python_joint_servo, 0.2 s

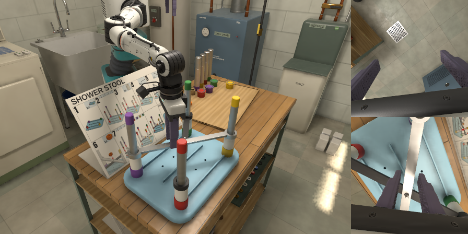R joints 90 119 -98 49 95 -84 -65, 3 -810 147, 0 0 -100, 9 100 0, 35. L joints -30 130 42 103 123 -86 36, 420 307 341, 0 0 -100, 0 100 0, 128. Torso joints 392. Base. Camera -195 -1351 618, 30 78 -55, 93 -37 0
right.servo_j([1.578, 2.074, -1.702, 0.861, 1.652, -1.473, -1.131])
right.gripper.move(0.035)
left.servo_j([-0.532, 2.260, 0.728, 1.805, 2.152, -1.505, 0.635])
left.gripper.move(0.128)
torso.move(0.392)
base.move(0.000, 0.000, 0.000)

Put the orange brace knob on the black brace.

right.servo_j([1.496, 2.094, -1.566, 0.902, 1.639, -1.547, -1.107])
right.gripper.move(0.045)
